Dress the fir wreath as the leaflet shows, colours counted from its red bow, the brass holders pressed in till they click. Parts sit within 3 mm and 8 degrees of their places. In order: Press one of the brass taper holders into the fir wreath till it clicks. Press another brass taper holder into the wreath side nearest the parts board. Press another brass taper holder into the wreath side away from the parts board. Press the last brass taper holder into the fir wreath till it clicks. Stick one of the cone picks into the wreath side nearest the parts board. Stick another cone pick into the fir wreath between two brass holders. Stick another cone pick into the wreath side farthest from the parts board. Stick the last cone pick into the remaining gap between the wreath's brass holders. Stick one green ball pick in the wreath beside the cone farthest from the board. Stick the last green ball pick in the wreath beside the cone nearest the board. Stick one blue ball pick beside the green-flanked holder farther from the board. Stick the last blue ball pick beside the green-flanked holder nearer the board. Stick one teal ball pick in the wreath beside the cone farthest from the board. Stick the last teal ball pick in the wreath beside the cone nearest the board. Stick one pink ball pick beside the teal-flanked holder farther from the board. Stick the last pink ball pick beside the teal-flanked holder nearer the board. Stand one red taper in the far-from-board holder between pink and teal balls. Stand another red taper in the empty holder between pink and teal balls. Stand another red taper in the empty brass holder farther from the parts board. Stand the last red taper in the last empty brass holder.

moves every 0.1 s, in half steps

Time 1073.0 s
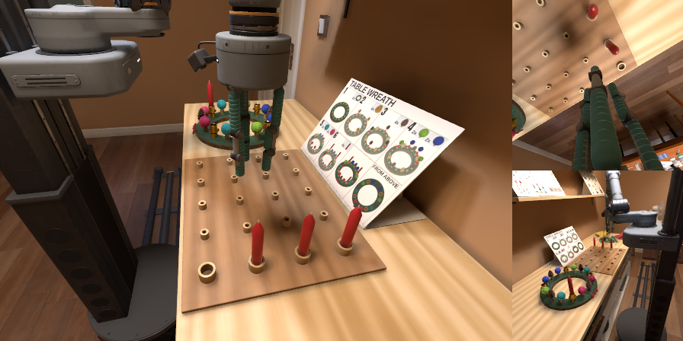C534 R498555339500600501536501407041e467447378

R525530401e525554427
R517554426
R510574461
R506572489
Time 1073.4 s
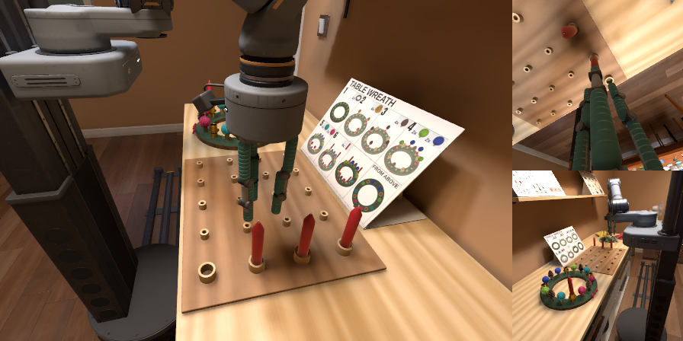C534 R502567325500600501536501407041e473459364

R502552500
R500528502
hold
hold
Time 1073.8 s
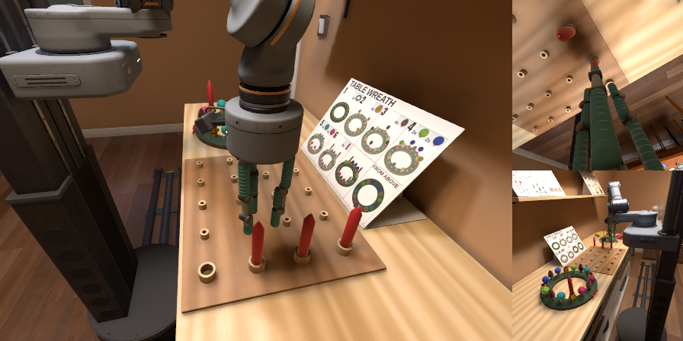C534 R502573325500600500536500407041e474464363

hold
hold
R500512502
R500526502
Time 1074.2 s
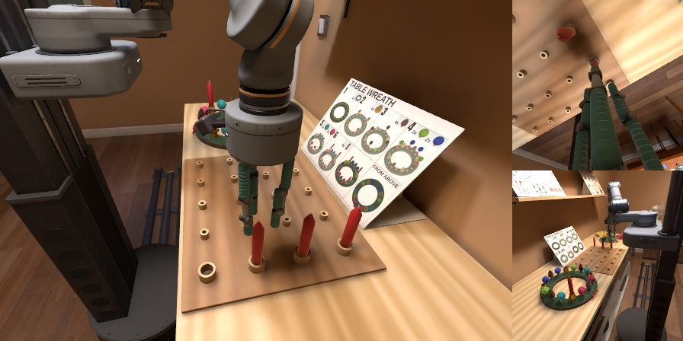C534 R502574326500600500536500407041e474464363

R499544504
R501560504
R499568504
R500566500
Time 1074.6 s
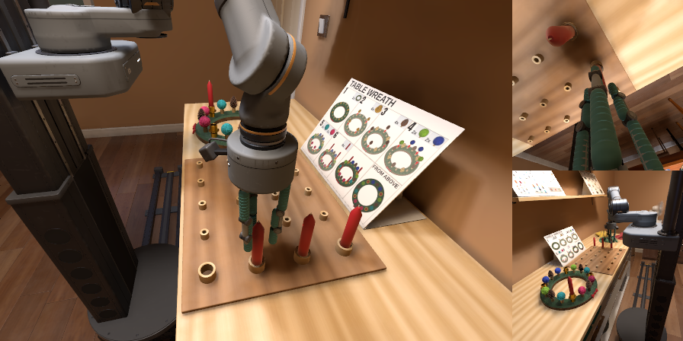C534 R502587326500600501536500407041e476472361

R500550500
R500532500
R500514500
hold
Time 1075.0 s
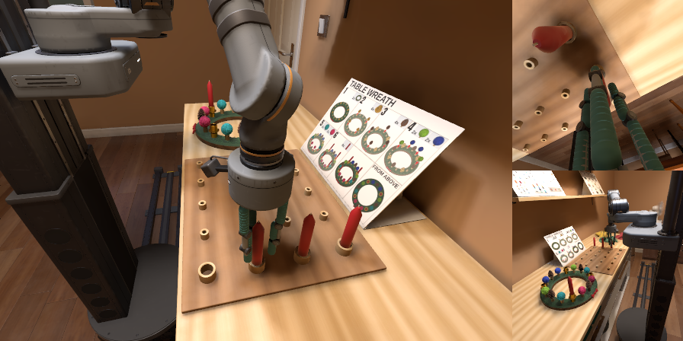C534 R502593326500600500536500407041e477477359

hold
R500498500500500500477
R500500500
hold
hold
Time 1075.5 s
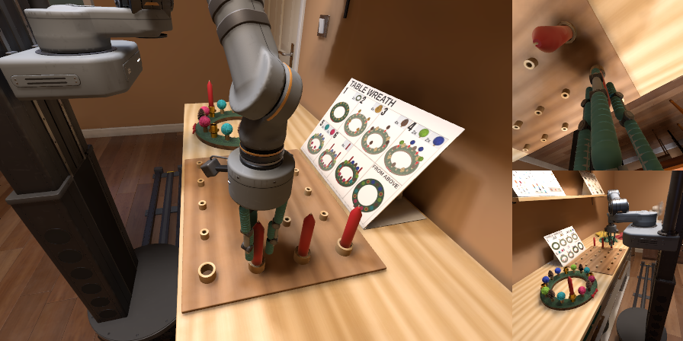C534 R502593326500600500536500407032e477477359

hold
hold
hold
hold
R500498500500500500506
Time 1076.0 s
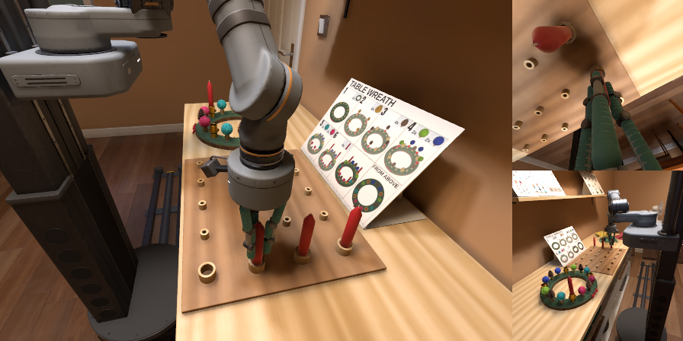C534 R502593326500600500536500407022e477477359

R500488500
R500474500
R500450500
R500428502
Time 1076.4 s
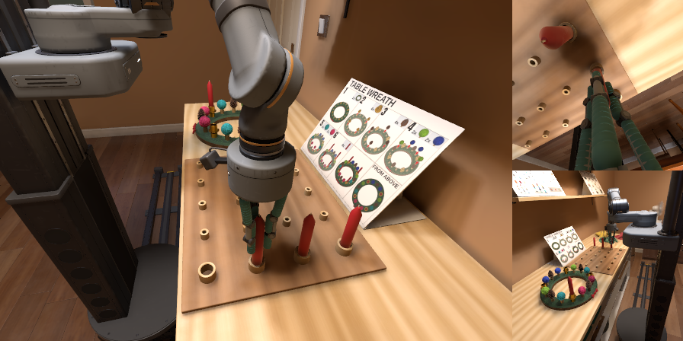C534 R502587326501600500536500407022e476473360

R495414517
R490412537e479436547
R482434564
R474460589
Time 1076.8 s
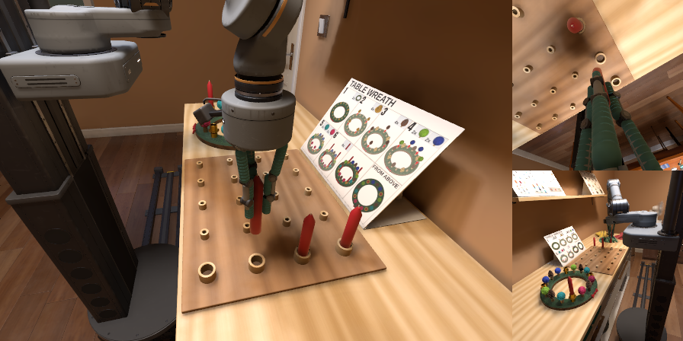C534 R500572331501600500536499407022e472459370

R472480601
R472488603
R472490603
R472490605
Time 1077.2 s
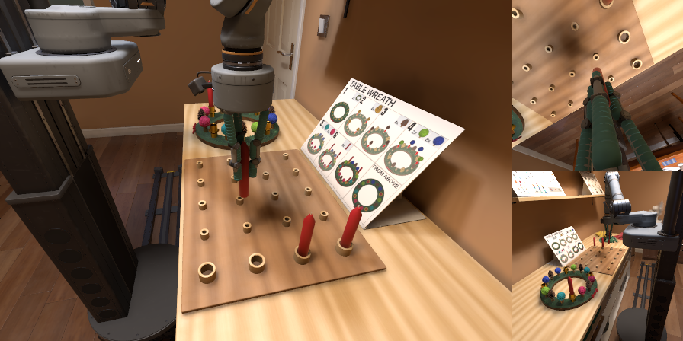C534 R493567355501600500536499407022e465450385

R470488605
R470488605
R472490603
R472490601
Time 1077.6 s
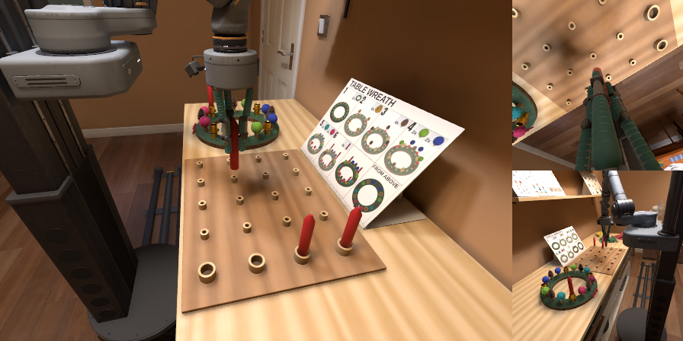C534 R486564378501600500536499407022e459443400

R472490603
R472488603
R472488603e463484567
R472488605
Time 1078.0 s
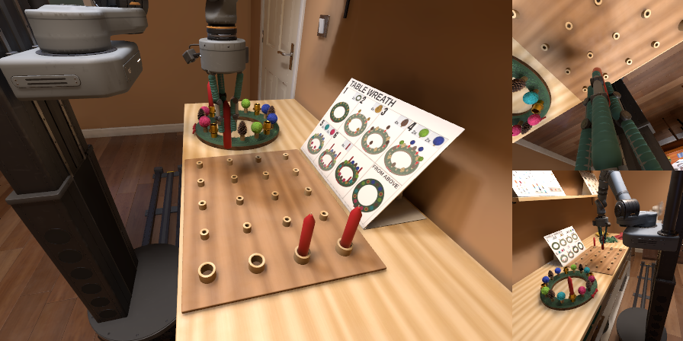C534 R479562400500600500536500407022e452439415

R470490603
R472490603
R472490603
R472488603
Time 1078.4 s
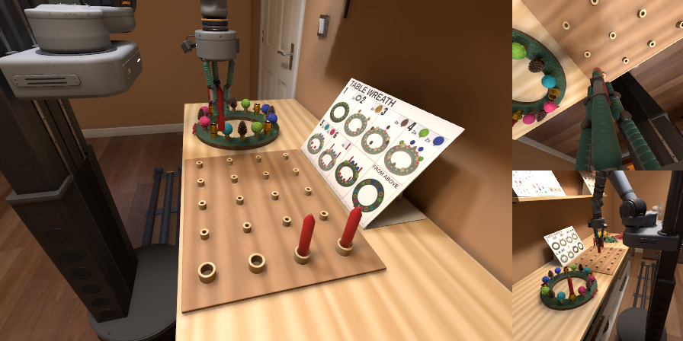C534 R472560422500600499536499407022e444435429

R472488603
R470488605
R472488605
R472492605
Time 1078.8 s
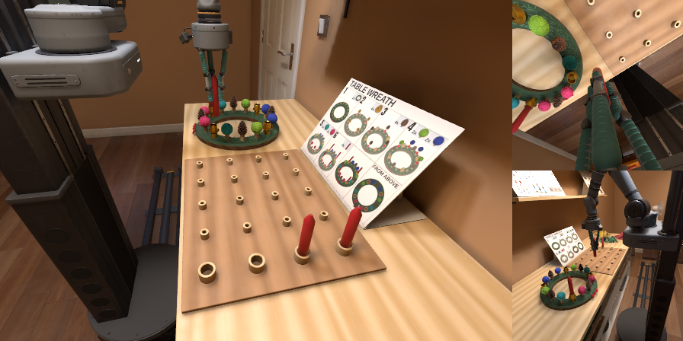C534 R466557444500600499536499407022e435433442

R472502601
R474516593
R481540568
R492560539e523540532
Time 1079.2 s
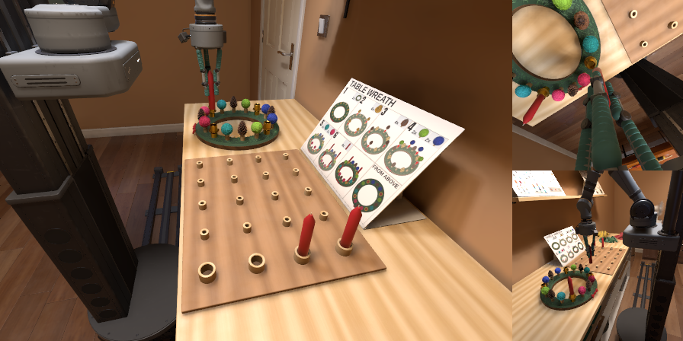C534 R460559461500600499536499407022e433436453

R498554514
R500534502
R500516498
hold
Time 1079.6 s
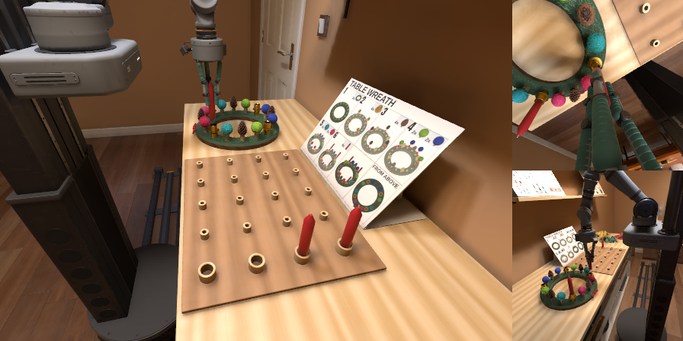C534 R459569465500600500536500407022e437442456

hold
hold
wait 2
R502500498
hold
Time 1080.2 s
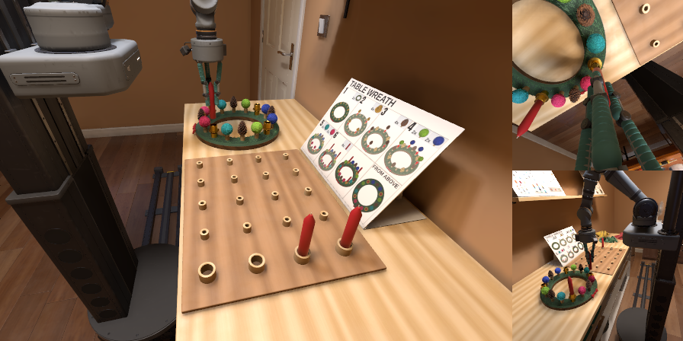C534 R459569464500600500536500407022e437442455

R502500500
hold
hold
R498508502
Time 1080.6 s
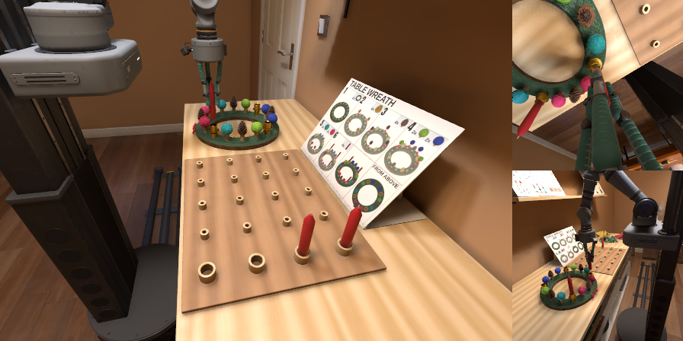C534 R460569464500600500536500407022e437442455

R497516504
R497526506
R499534504
R500530502
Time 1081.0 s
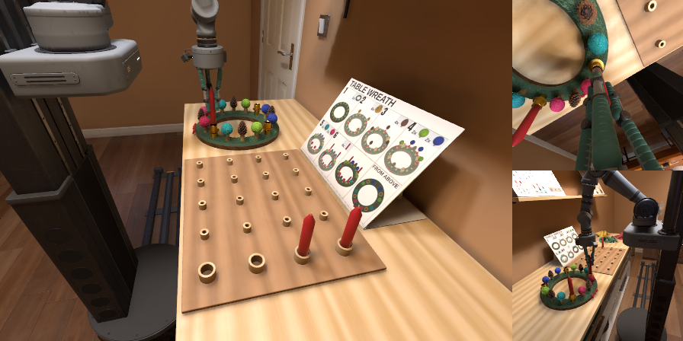C534 R459575465500600500536500407022e440446457

R500522500
R500520500
R498522500
R500522500
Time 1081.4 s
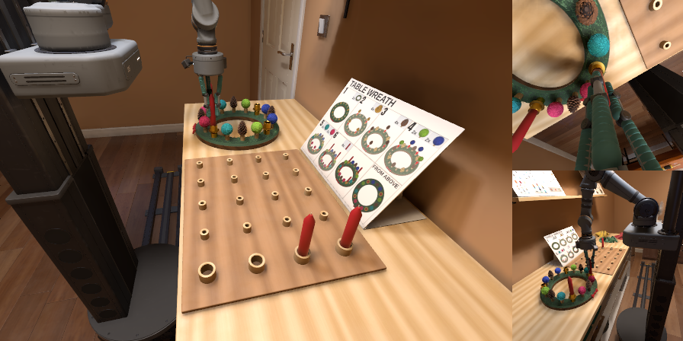C534 R459580465500600500536500407022e443450459

R500518500
hold
R500502500
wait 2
R500502500500500500516
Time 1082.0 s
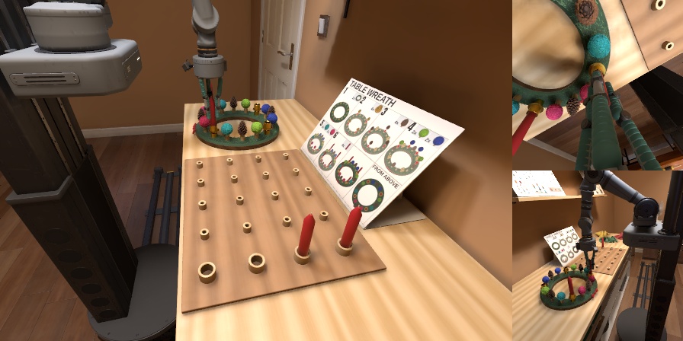C534 R459582465500600500536500407021e444452459

hold
hold
hold
hold
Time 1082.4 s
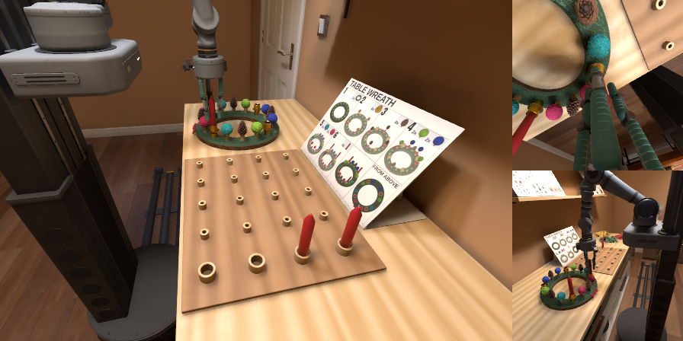C534 R459582465500600500536500407038e444452459

hold
R500492502
R500480500
R500458500
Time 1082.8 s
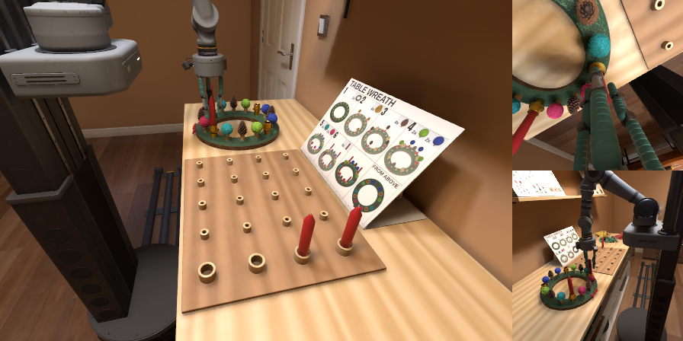C534 R459581465500600500536500407038e443450459

R500432500
R501412496
R503398490e436432468
R513408470500500500503
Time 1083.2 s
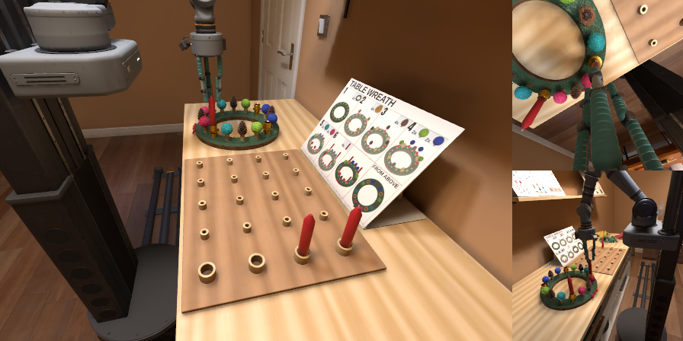C534 R459562465500600500536500407038e433437454

R530434438
R544466410
R550490396
R551502394
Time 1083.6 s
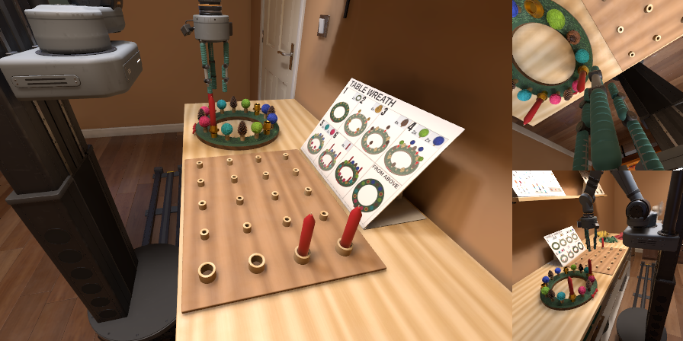C534 R466553451501600501536500407041e433432443

R546506398498500502500
R546506396
R548504396
R551504394
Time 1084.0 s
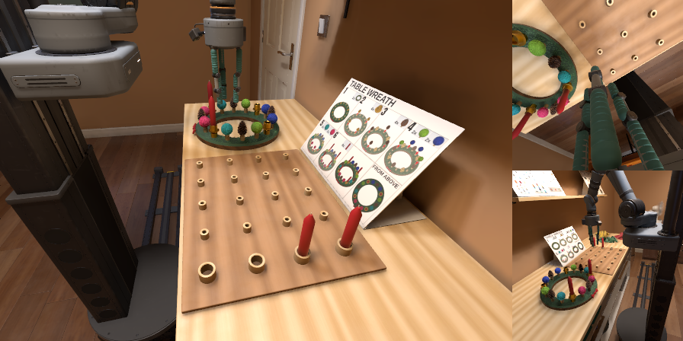C534 R478554426500600501536501407041e444433431

R550504396e541518444
R546506398
R546504398
R548504396
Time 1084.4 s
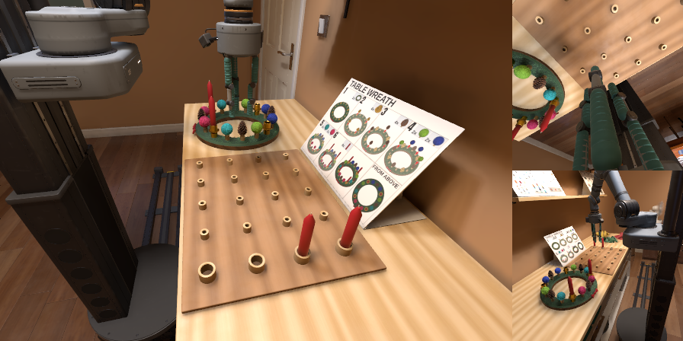C534 R489555404500600501536501407041e454437419

R550506396
R548504398
R548504398
R548504398
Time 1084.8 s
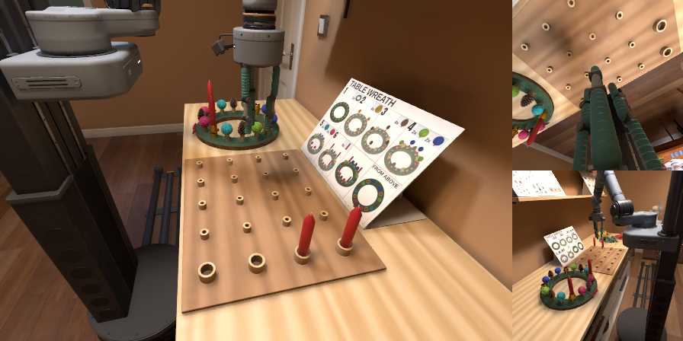C534 R499556385499600501536501407041e465442404

R548506396e536534437
R548506396
R546504398
R548504398
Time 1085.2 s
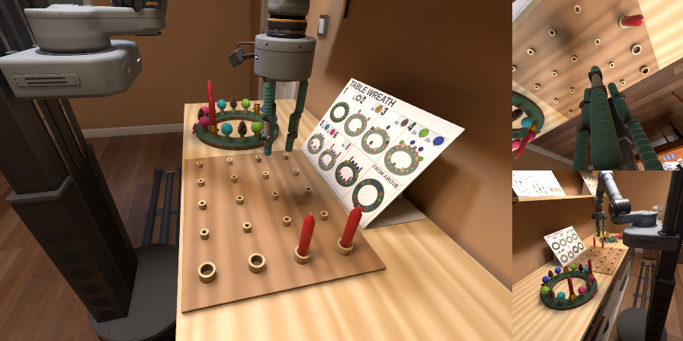C534 R511557361499600501536501407041e474450389

R548504396
R546510400
R545518402
R539538419
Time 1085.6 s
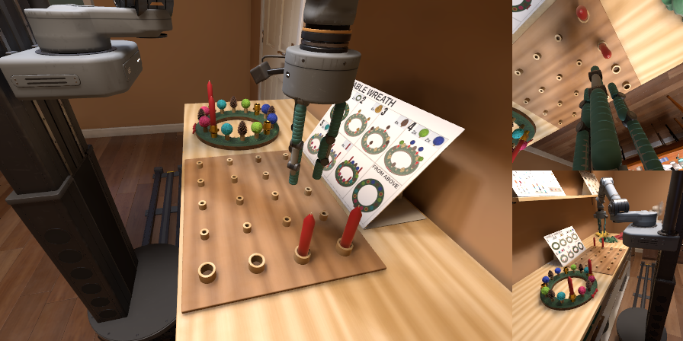C534 R522559339499600501536501407041e484459373

R527562445
R516566474
R507548495
R502528502
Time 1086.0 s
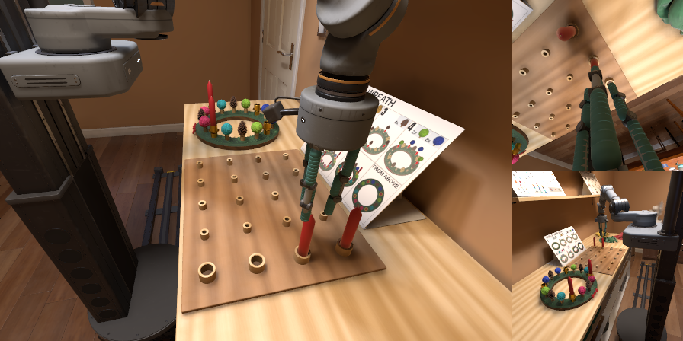C534 R526571331499600501536501407041e488469365

hold
hold
hold
hold
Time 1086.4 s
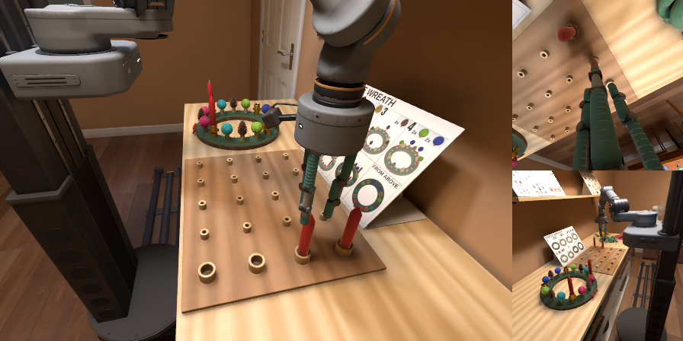C534 R526573331500600500536500407041e488470365

R500500502
hold
R500500502
hold
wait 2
